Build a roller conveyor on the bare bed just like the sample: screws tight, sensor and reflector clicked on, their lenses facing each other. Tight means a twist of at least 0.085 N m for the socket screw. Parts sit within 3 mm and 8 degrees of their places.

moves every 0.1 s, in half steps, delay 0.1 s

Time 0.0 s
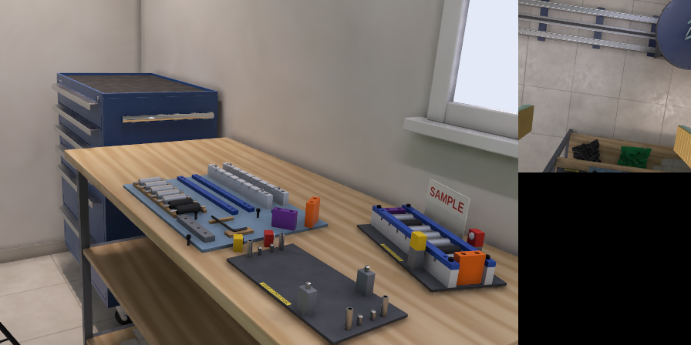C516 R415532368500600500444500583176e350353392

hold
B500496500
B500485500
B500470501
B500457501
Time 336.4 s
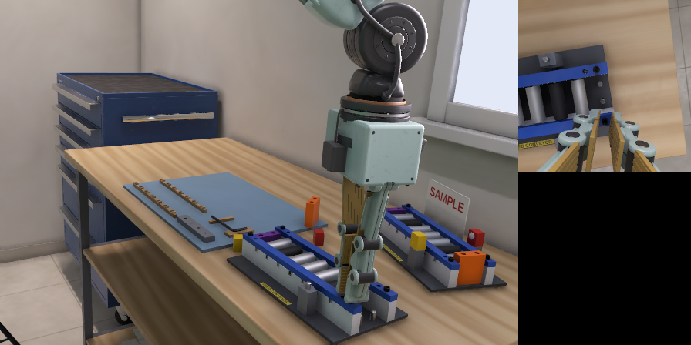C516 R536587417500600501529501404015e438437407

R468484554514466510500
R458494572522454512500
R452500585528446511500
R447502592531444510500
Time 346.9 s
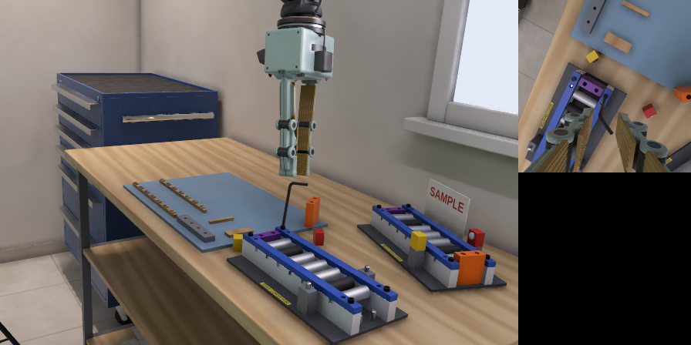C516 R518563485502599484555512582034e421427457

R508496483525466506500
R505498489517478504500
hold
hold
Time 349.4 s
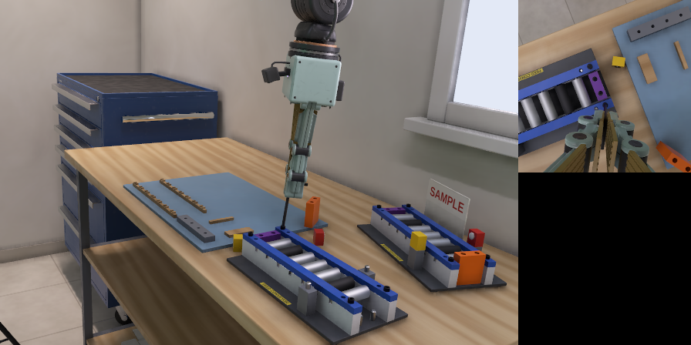C516 R518574483496600500493500600004e427431447

R495500497499532496500
R499500498499546504500
R499500496501552504500
R499500496500554502500
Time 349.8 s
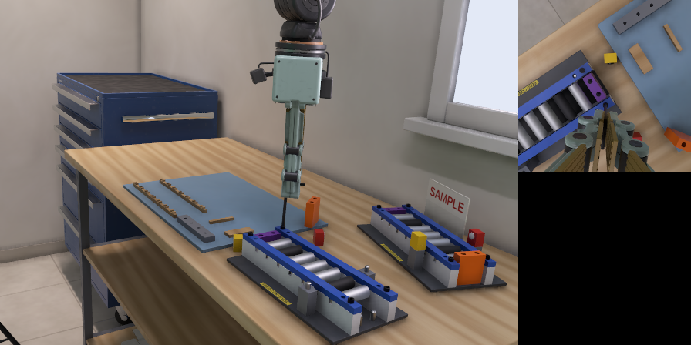C516 R516573482500600500523500597004e424424447

R497500495500550502500
R499500498500536502500
R498500500500524502500
hold
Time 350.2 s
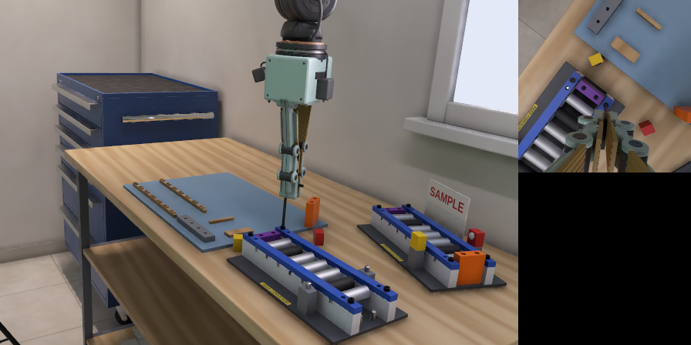C516 R516574482500600500546500589004e424424446

R500500500
R500500500502502500500
hold
hold
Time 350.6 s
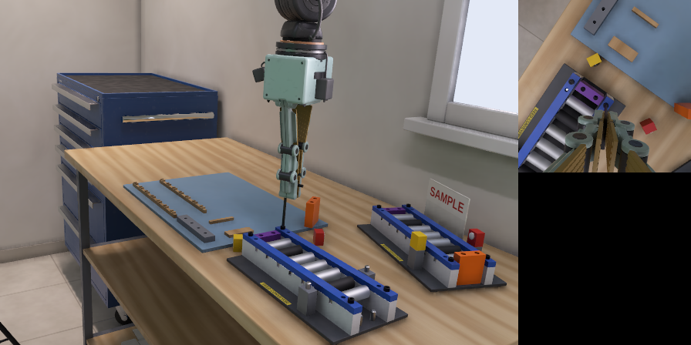C516 R516573482500600500549500587004e424424446

R500500500500518502500
R499500498501530502500
R499500498502524500500
hold
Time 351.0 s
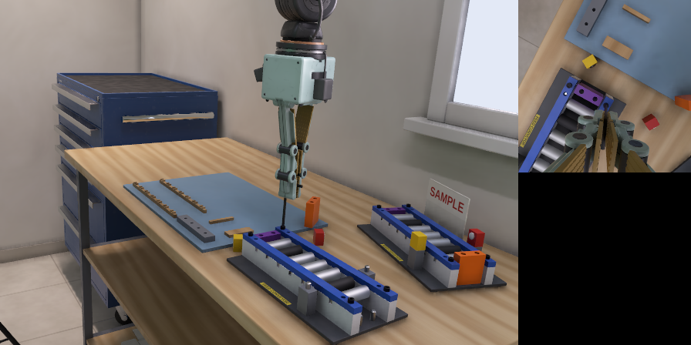C516 R516573481500600500560500580004e424424446

hold
hold
R500500500500518500500
R498500500500530500500
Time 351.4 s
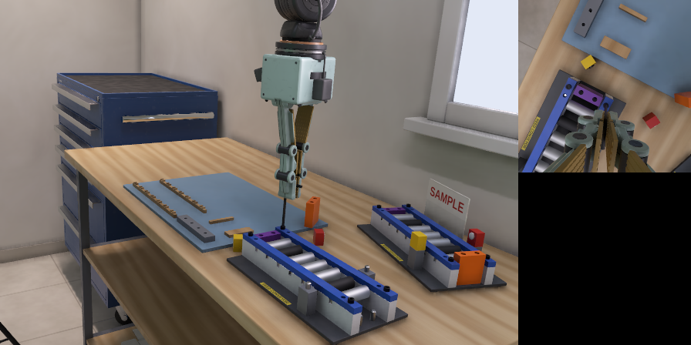C516 R516573481500600500561500579004e424424446

R498500500500524500500
hold
hold
R502500500501486502500
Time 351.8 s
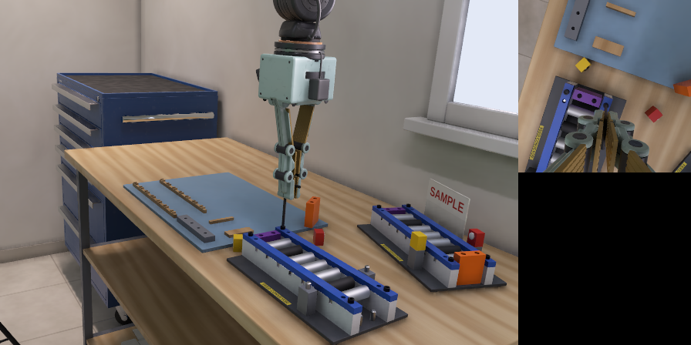C516 R516573481500600499571500571004e424423446

R502500500502472500500
R502498500502476500500
R500494500
R500488500
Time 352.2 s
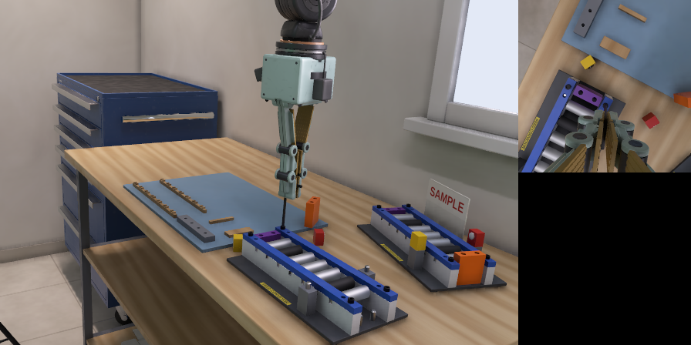C516 R516573481500600500560500580004e424423446

R502484499
R505486495
R510492494
hold
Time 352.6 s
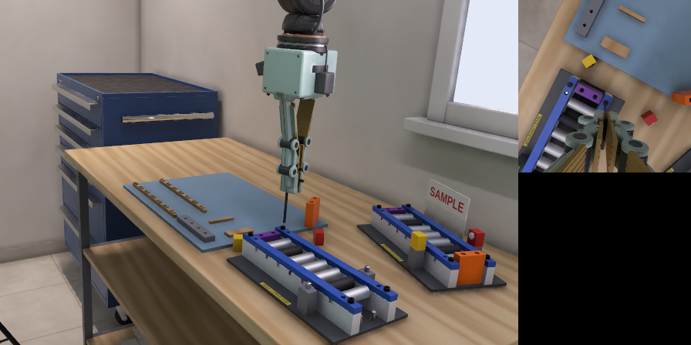C516 R517570481500600500560500580004e424422445

hold
R500500498
hold
hold
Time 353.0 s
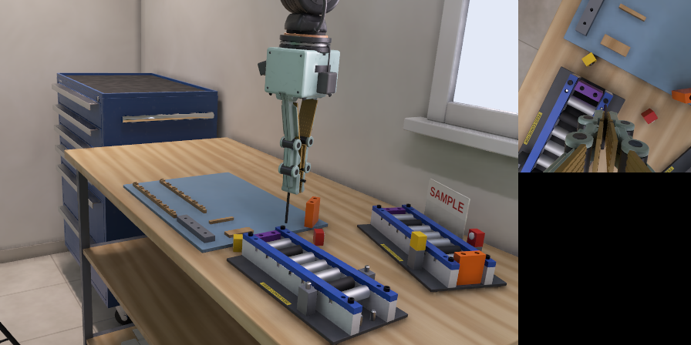C516 R517570480500600500560500580004e424423445

hold
R510500484498498500500
R523498464500494500500
R542498436500488500500
R558496413502484500500
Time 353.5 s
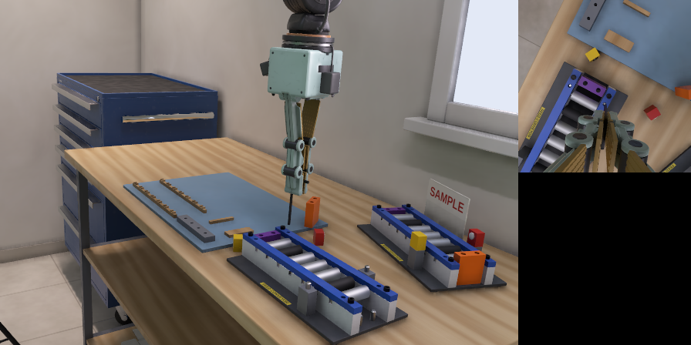C516 R521570475500600499557500582004e426425441

R568496399502482500500
R574496392500480500500
R574496390499480498500
R574498390499482498500
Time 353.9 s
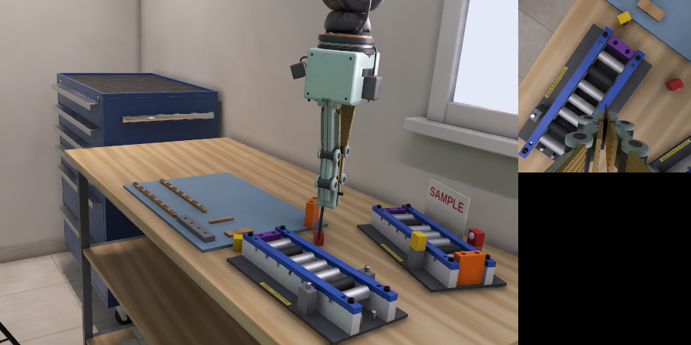C516 R535569454498600500545500589004e434434427

R574496392499482498500
R571496396499482496500
R561502412499484496500
R548508431499486496500
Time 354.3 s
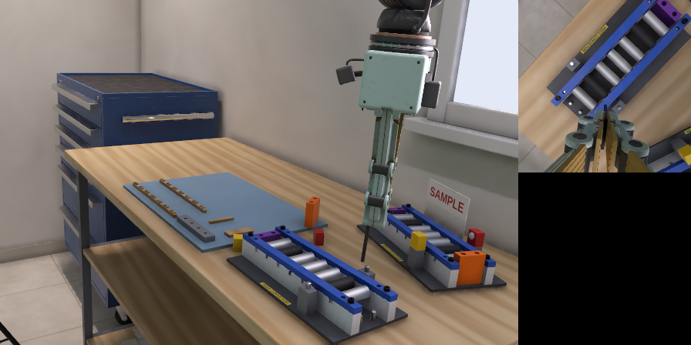C516 R548568434498600501534500594004e439445416

R531518458497492497500
R513522481
R503514497
R501506502
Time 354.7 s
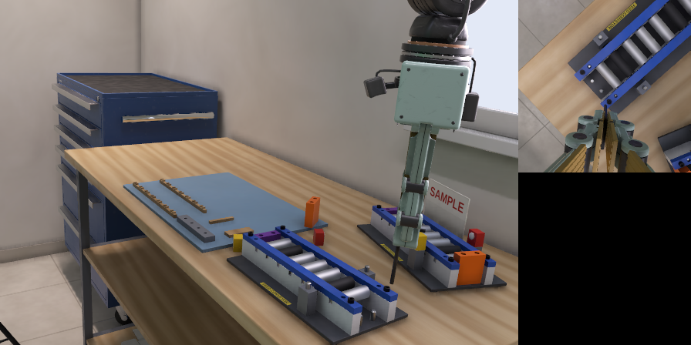C516 R555571424499600500528500596004e443455411

hold
hold
R494504507
R490504514
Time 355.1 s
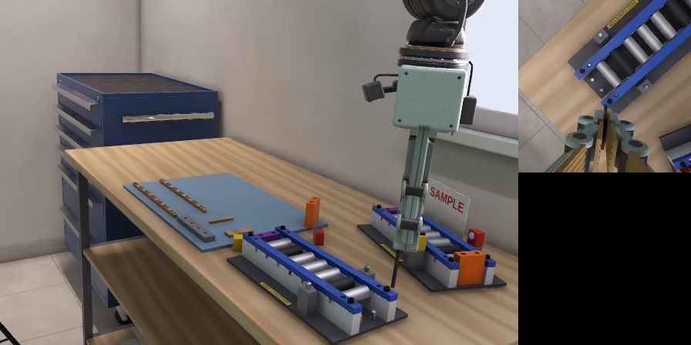C516 R555571424500600499528501596004e442454411

R493506513500500498500
R496508507
R500510502
R500508500
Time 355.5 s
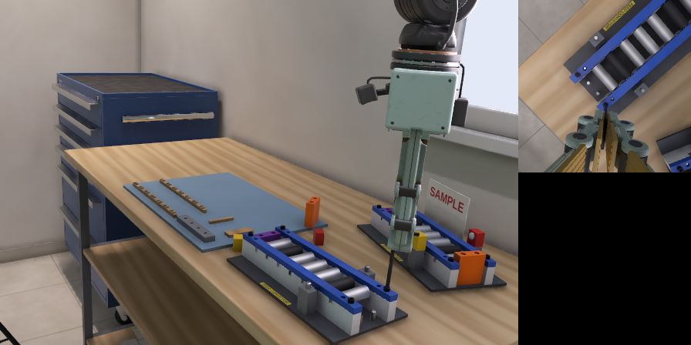C516 R554573426500600500528500596004e442453412

hold
R500504500
hold
hold
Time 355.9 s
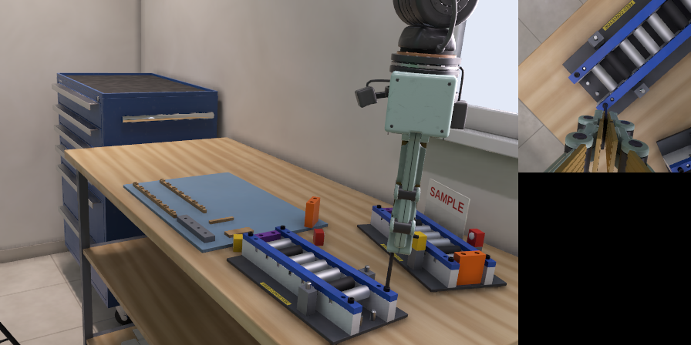C516 R554574426500600500528500596004e442453412

R500502498500516500500
R499502496500534500500
R499502496500546500500
R497502495500552500500
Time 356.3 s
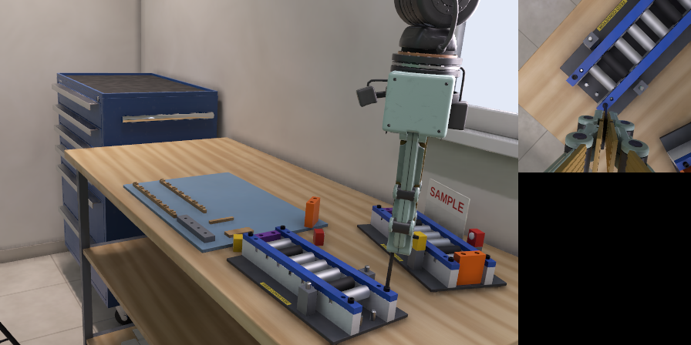C516 R554573426500600500543500590004e442453412

R497502495500554500500
R497502497500550500500
R499502498500538500500
R500502498500524500500
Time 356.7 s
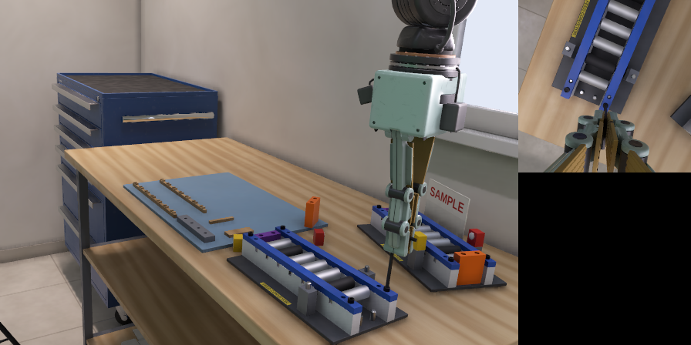C516 R553573425501600500572500570004e442451412

R500502498502512500500
hold
hold
hold
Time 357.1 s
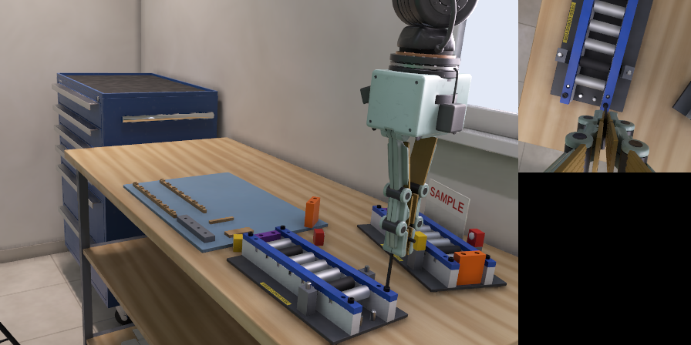C516 R553574425500600500576500565004e442451411

R500502500500518500500
R498502500500530500500
R498502500500524500500
hold
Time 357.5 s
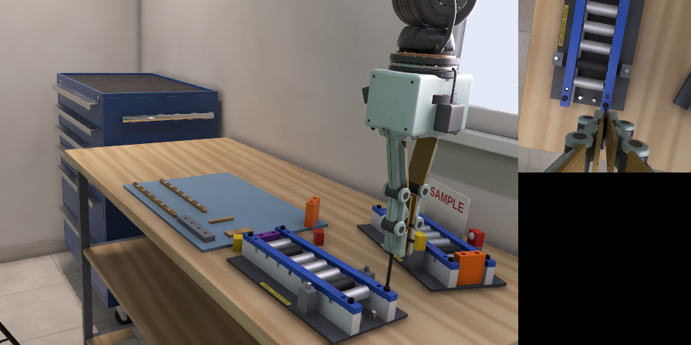C516 R553574425501600500584500555004e442450411

hold
R502502500500486500500
R504500501500470500500
R502498500500476500500
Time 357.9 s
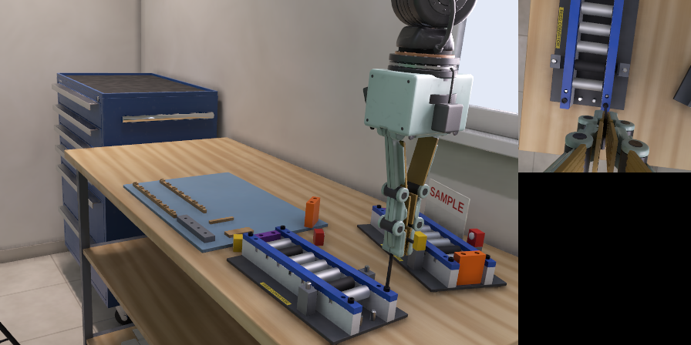C516 R553574425500600500582500557004e442451411

R500494500500490500500
R500488500
R502484499
R505488495
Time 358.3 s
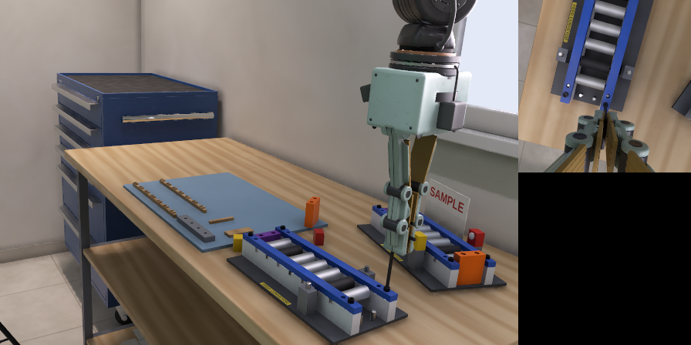C516 R553572425501600500576500565004e441450411

R506494491
R504498493
hold
R502498500
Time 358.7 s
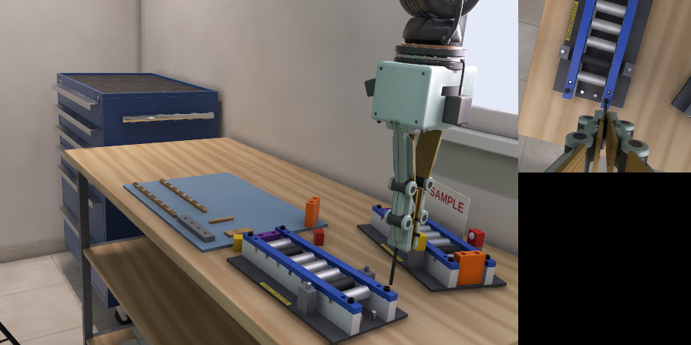C516 R554571423500600500576500565004e442451410

hold
R498500500
R484500488500492500500
R467500475500482500500
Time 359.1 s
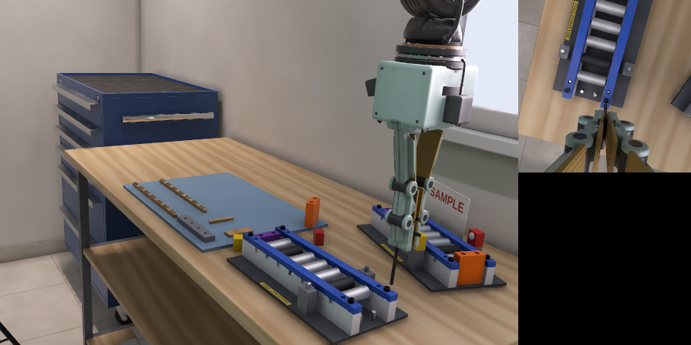C516 R554571423500600500575500566004e441449410

R445502462500472500500
R435502455500468500500
R445500462500474502500
R465498475499484504500
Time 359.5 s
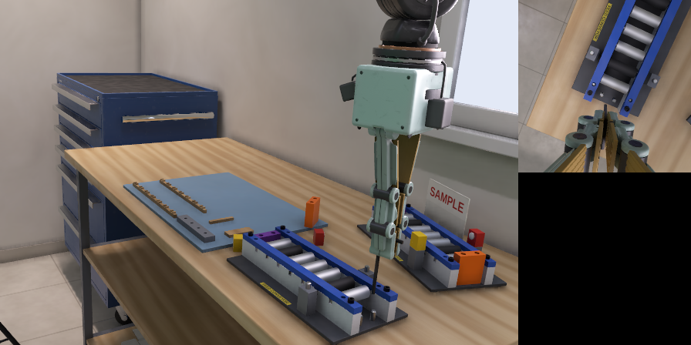C516 R543572415502600500561499580004e436431405

R486500490499492506500
R495500497
hold
R500502500500500500500
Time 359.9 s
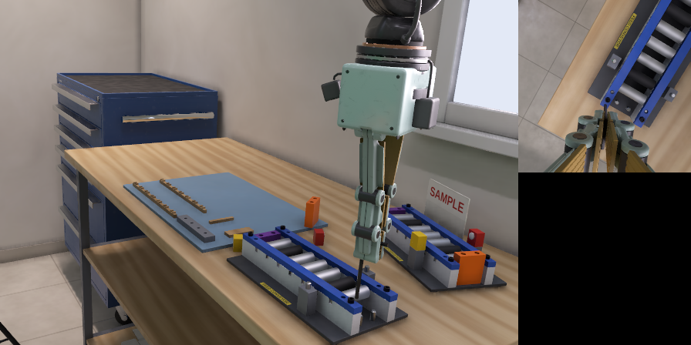C516 R539571413500600500556500583004e436430405

hold
hold
R496502507
R491504512
